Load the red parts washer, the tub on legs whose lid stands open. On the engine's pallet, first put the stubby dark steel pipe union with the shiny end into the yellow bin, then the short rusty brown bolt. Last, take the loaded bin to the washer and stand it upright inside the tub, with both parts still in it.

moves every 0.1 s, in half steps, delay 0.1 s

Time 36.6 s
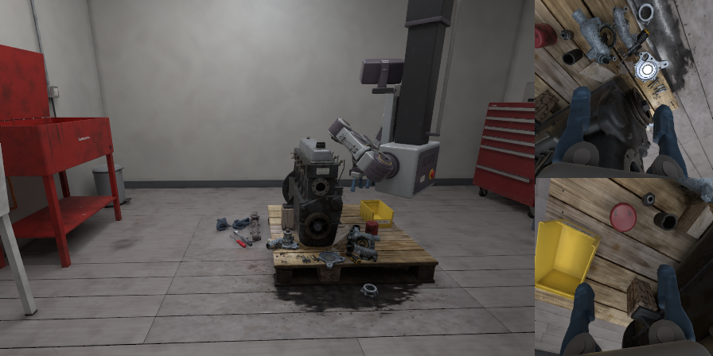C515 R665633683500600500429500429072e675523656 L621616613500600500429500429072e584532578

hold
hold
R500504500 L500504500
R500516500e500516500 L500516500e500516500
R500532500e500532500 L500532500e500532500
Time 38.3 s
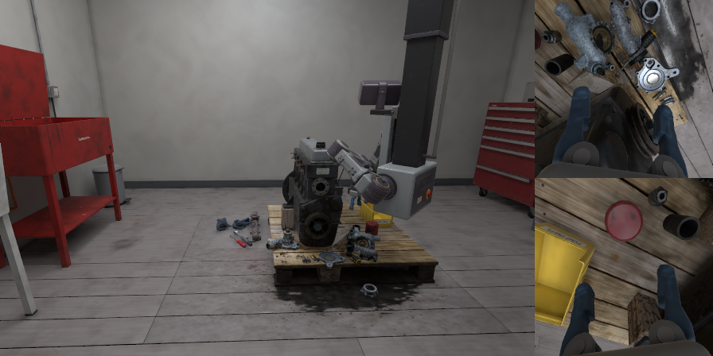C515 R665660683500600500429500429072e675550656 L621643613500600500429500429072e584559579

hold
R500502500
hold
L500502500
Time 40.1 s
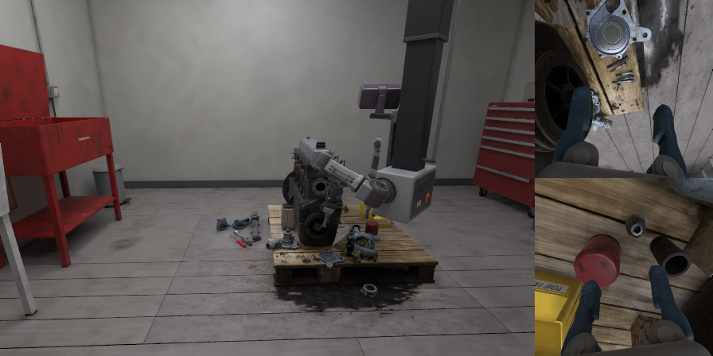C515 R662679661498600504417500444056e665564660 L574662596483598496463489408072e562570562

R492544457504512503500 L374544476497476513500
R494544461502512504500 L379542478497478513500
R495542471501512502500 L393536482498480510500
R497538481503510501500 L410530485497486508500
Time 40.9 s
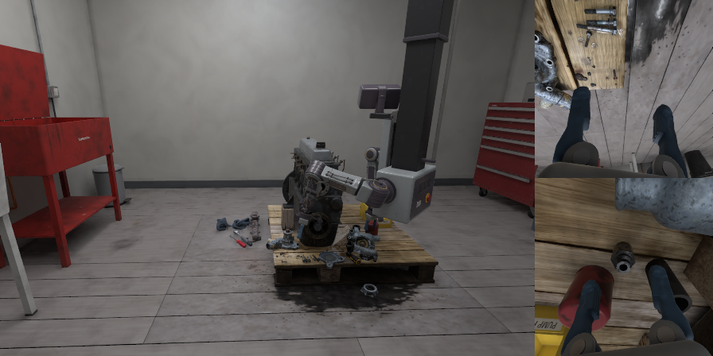C515 R660691652497600507411500454056e658577662 L543673590475596488483484403072e557577558

R500500500
hold
R499516503500502500500
R499544507
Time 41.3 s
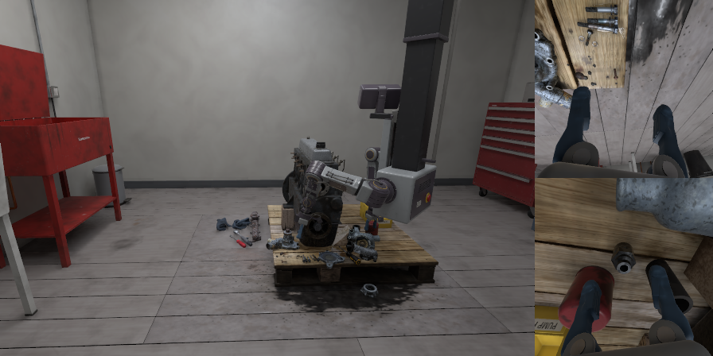C515 R660691652497600507411500454056e658577662 L543673590475596489483484403072e557577558

R500566509501504502500
R497572508
R498564505
R497550504
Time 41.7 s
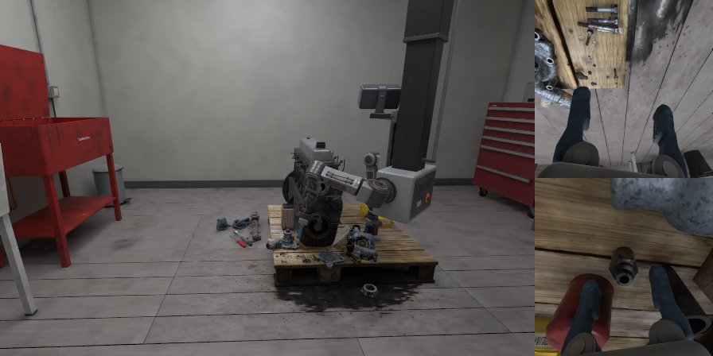C515 R659703654496600507410500456056e656589663 L543673590475596489483484403072e557577558

R499534503
R498518501
hold
R500502500
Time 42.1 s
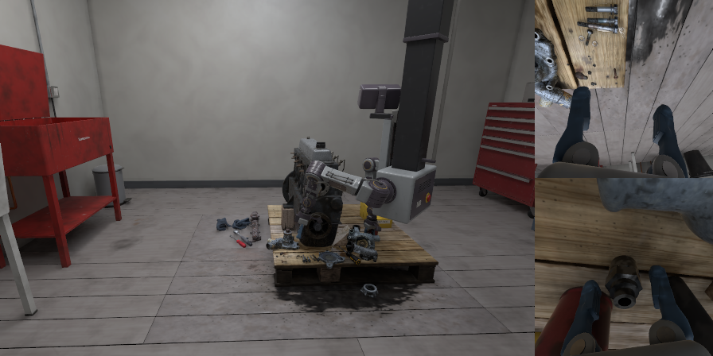C515 R659708654496600507410500456056e656593663 L543673590475596489483484403072e557577558

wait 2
R500500500500500500460
R500500500500500500460
R500500500500500500460
hold
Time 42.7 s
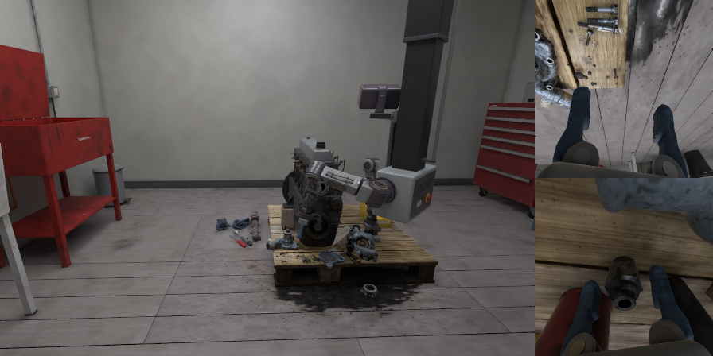C515 R659708654496600507410500456053e656593663 L543673590475596489483484403072e557577558

R500500500500500500460
R500500500500500500460
R500500500500500500490
R500500500500500500490
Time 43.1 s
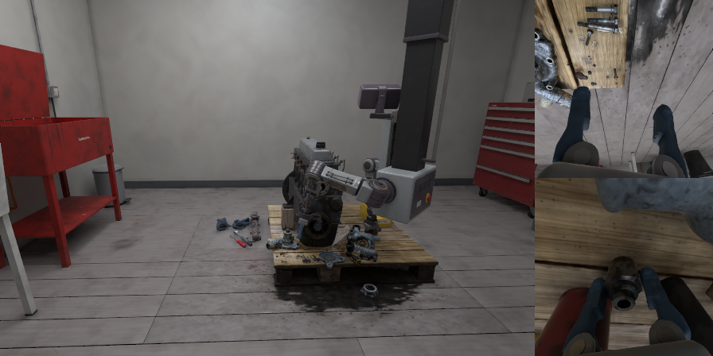C515 R659708654496600507410500456036e656593663 L543673590475596489483484403072e557577558

R500500500500500500490
hold
hold
hold
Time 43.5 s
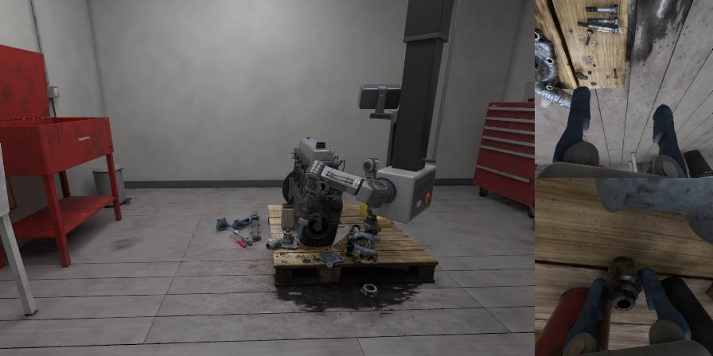C515 R659708654496600507410500456036e656593663 L543673590475596489483484403072e557577558

R502472499 L493508499502498499460
R504440498 L486518498503494496460
R505404502 L477526498504492496460
R510384511 L472532498505490493460
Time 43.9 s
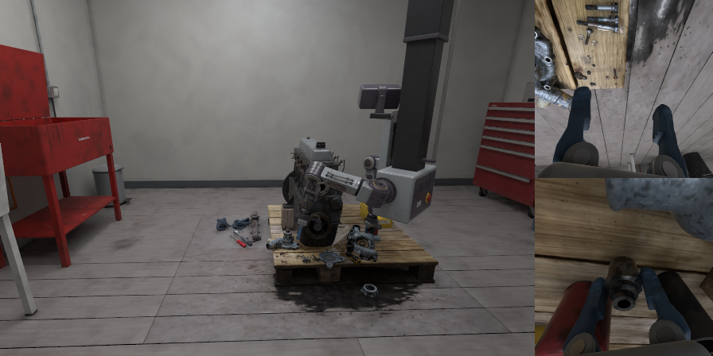C515 R660700654496600507410499456036e657585663 L541675590477597489486485402064e556579557

R517376530 L470534499506488495462
R525380550 L470536497505486493500
R535396574 L469536500506486495500
R542414593 L467536501508488494500
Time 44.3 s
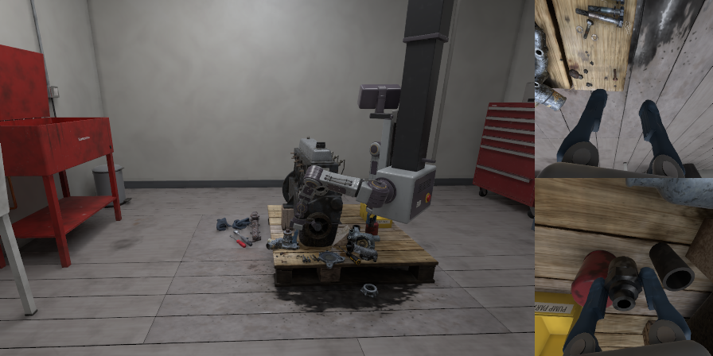C515 R663680661496600507410499456036e667564661 L536681589481598490493489401029e555584557

R547434608 L467536501508488494500
R549450616 L467536501508488494500
R552464622 L467536501506488495500
R554474625 L467536501506490495500
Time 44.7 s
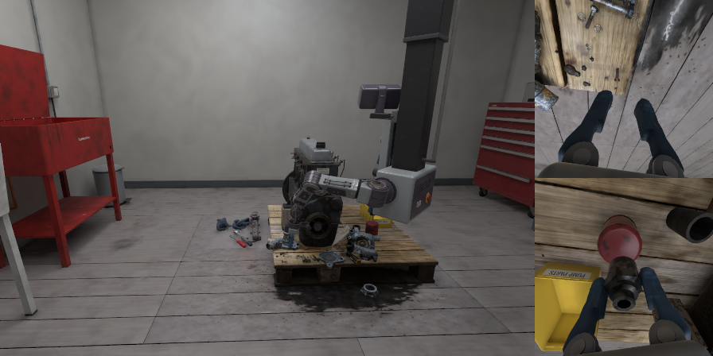C515 R671670679496600507410499456036e680556661 L530687589486599493499493400026e554590556

R556482626 L470534502506490495500
R558488625 L472534503506490495500
R558494625502502499500 L475534504507490496500
R560500624 L479534502507492496500
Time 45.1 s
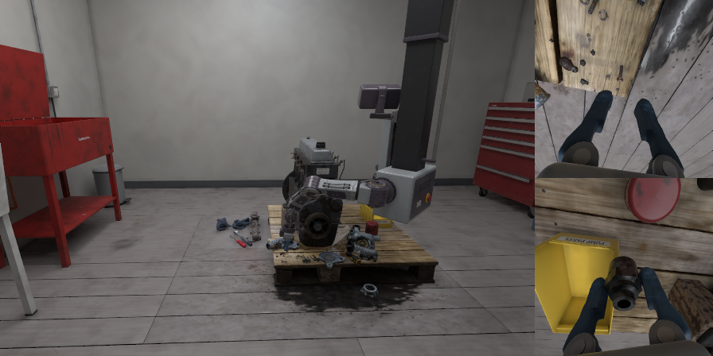C515 R681668701496600506410499456036e686560665 L525693590489599496505497400026e554596557

R558506621 L482532500505492497500
R557512614 L487530500505492497500
R549522598 L491530500
R539528579 L495526503504496498500
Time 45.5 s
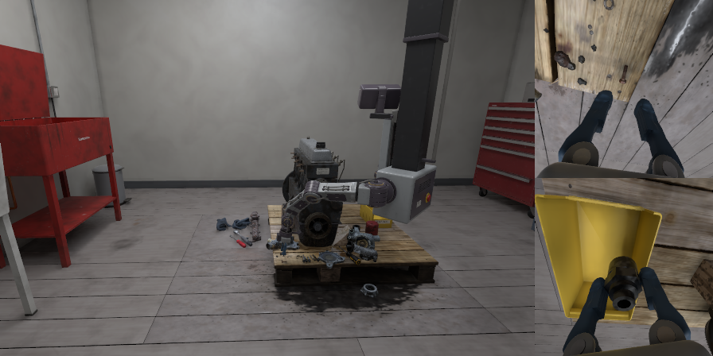C515 R691670722496600506410499456036e691572671 L523699590491600499510500401026e555602558

R524522548 L496518502
R510512524
R502504508
hold
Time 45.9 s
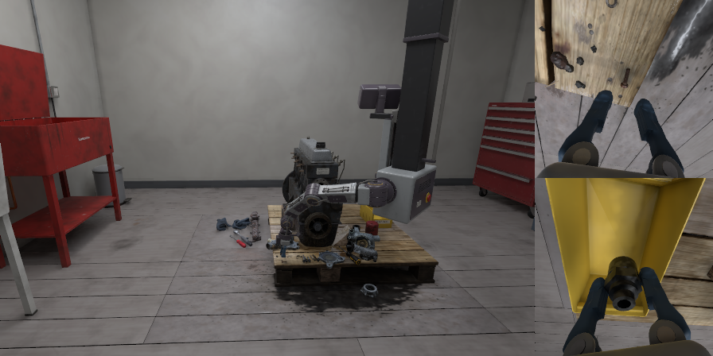C515 R693673726496600507410500456036e693579673 L522701590492600499511500401026e555604558

L500500500
hold
R500516500 L500508500
R501546497500498500500 L497520499499502503500
R503578496 L497532499
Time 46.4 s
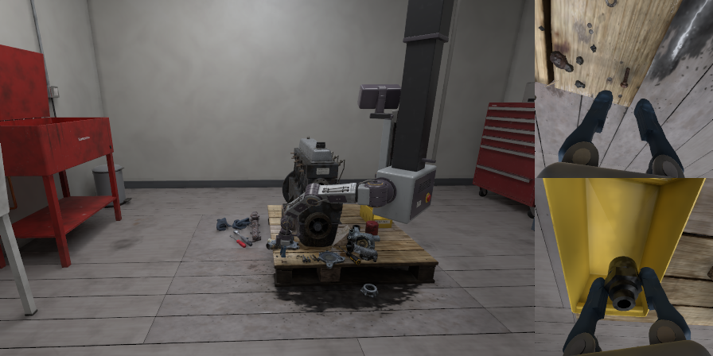C515 R693674726496600507410500456036e693581673 L522702590492600499511500401026e556605559

R503598496 L499536498
R503604496 L500536500
R502600499 L498532501
R502590499 L498530501
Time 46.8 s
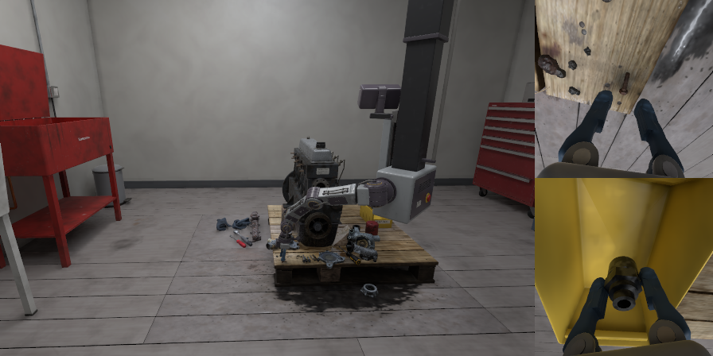C515 R693692726496600507410500456036e693596674 L522708590491600499510500400026e558611560

R501576502 L498526501
R501562502 L498522501
R501548502 L498518501
R500534500 L498512501
